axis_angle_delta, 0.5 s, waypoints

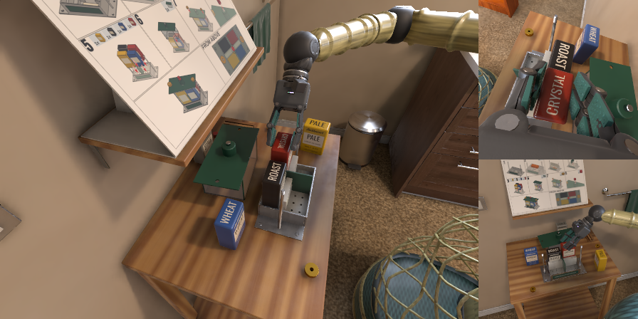R 691 127 174, -12 69 -71, 99 16 0, 46. Camera 541 567 581, 38 -59 -71, -87 -49 -7

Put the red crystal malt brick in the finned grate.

position: 0.1 0.0 -2.7; rotation: 0.18 -0.36 -0.91 0.1; gripper: 3.8
